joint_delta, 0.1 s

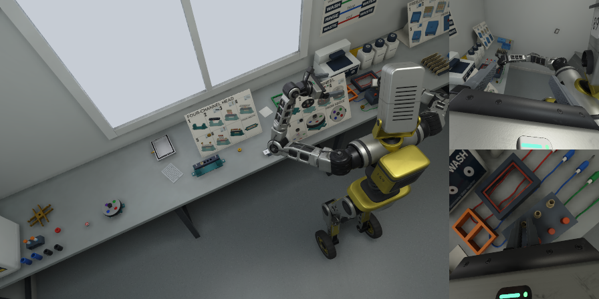R joints 42 55 -48 89 -142 72 59, 546 -412 91, 45 -26 -85, -50 -86 0, 11. L joints 72 38 -15 108 -56 82 -11, 347 98 559, -5 -97 -25, -100 5 3, 110. Torso joints 455. Base. Camera -460 770 1629, 55 -8 -83, -36 -92 -15

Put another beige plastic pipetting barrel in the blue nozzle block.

R503534509520554469417489 B500500500
